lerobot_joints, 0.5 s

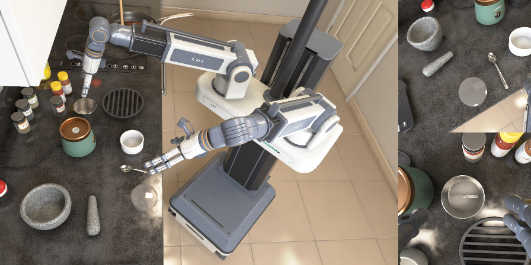R joints 40 105 90 1 -86 91, 491 -533 183, 26 -18 -95, -66 -75 -3, 83, tips 0 -49 148, 12 52 149, -12 52 149. L joints -13 110 25 33 -76 22, 550 -75 272, 37 -62 -69, -93 -24 -29, 126, tips 0 75 145, 12 -74 147, -12 -74 147. Torso joints 687. Camera 935 250 1033, -54 -31 -78, -64 76 14
{"right_j1.pos": 40.0, "right_j2.pos": 104.6, "right_j3.pos": 89.9, "right_j4.pos": 1.4, "right_j5.pos": -86.3, "right_j6.pos": 91.5, "right_grip.pos": 66, "right_thumb_x.pos": 0.0, "right_thumb_y.pos": -48.9, "right_thumb_z.pos": 147.9, "right_index_x.pos": 11.5, "right_index_y.pos": 51.7, "right_index_z.pos": 148.6, "right_middle_x.pos": -11.5, "right_middle_y.pos": 51.7, "right_middle_z.pos": 148.6, "left_j1.pos": -12.8, "left_j2.pos": 110.2, "left_j3.pos": 24.9, "left_j4.pos": 32.7, "left_j5.pos": -76.4, "left_j6.pos": 22.2, "left_grip.pos": 100, "left_thumb_x.pos": 0.0, "left_thumb_y.pos": 75.2, "left_thumb_z.pos": 145.4, "left_index_x.pos": 11.5, "left_index_y.pos": -74.1, "left_index_z.pos": 146.5, "left_middle_x.pos": -11.5, "left_middle_y.pos": -74.1, "left_middle_z.pos": 146.5, "t1.pos": 687.2}

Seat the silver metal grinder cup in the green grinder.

{"right_j1.pos": 38.2, "right_j2.pos": 101.0, "right_j3.pos": 88.4, "right_j4.pos": 0.0, "right_j5.pos": -82.5, "right_j6.pos": 90.4, "right_grip.pos": 86, "right_thumb_x.pos": 0.0, "right_thumb_y.pos": -63.1, "right_thumb_z.pos": 145.4, "right_index_x.pos": 11.5, "right_index_y.pos": 62.1, "right_index_z.pos": 146.9, "right_middle_x.pos": -11.5, "right_middle_y.pos": 62.1, "right_middle_z.pos": 146.9, "left_j1.pos": -12.7, "left_j2.pos": 110.2, "left_j3.pos": 25.0, "left_j4.pos": 32.7, "left_j5.pos": -76.4, "left_j6.pos": 22.2, "left_grip.pos": 100, "left_thumb_x.pos": 0.0, "left_thumb_y.pos": 75.2, "left_thumb_z.pos": 145.4, "left_index_x.pos": 11.5, "left_index_y.pos": -74.1, "left_index_z.pos": 146.5, "left_middle_x.pos": -11.5, "left_middle_y.pos": -74.1, "left_middle_z.pos": 146.5, "t1.pos": 687.2}
